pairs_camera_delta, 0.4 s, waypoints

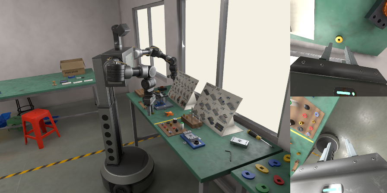R 37 108 1354, 7 93 36, -34 36 -87, 41. L 353 -135 2316, 19 90 40, -35 -32 88, 40. Base. Camera 810, -7 -93 -36

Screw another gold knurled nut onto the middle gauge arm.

R: position x=+0 y=+0 z=+0 | L: position x=+4 y=+54 z=+21 rotation rx=+0.0 ry=+0.1 rz=+0.0 | base forward=+0 left=+0 turn_left=+0.0
